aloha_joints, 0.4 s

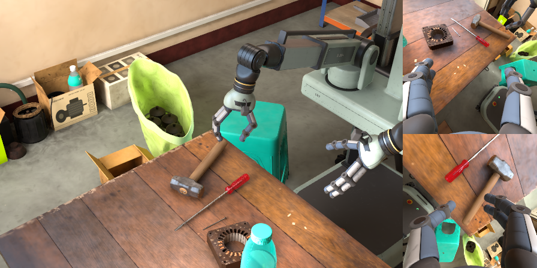R joints -10 110 199 -1 -95 38, 688 -69 138, 26 2 -96, 85 -48 22, 52, tips 0 -35 145, 12 34 146, -12 34 146. L joints 25 111 125 47 -96 35, 617 241 194, 44 -59 -67, -71 -69 15, 126, tips 0 75 145, 12 -74 147, -12 -74 147. Torso joints 411. Camera 1508 864 1112, -48 -63 -62, -79 61 0
[0.439, 1.942, 0.125, 0.816, -1.682, 0.609, 1.00, 0.000, 0.075, 0.145, 0.012, -0.074, 0.147, -0.012, -0.074, 0.147, -0.166, 1.921, 0.199, -0.026, -1.654, 0.664, 0.41, 0.000, -0.035, 0.145, 0.012, 0.034, 0.146, -0.012, 0.034, 0.146, 0.411]

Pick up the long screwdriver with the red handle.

[0.439, 1.942, 0.125, 0.817, -1.682, 0.609, 1.00, 0.000, 0.075, 0.145, 0.012, -0.074, 0.147, -0.012, -0.074, 0.147, -0.293, 1.845, 0.218, -0.164, -1.576, 1.447, 0.44, 0.000, -0.037, 0.145, 0.012, 0.036, 0.146, -0.012, 0.036, 0.146, 0.411]
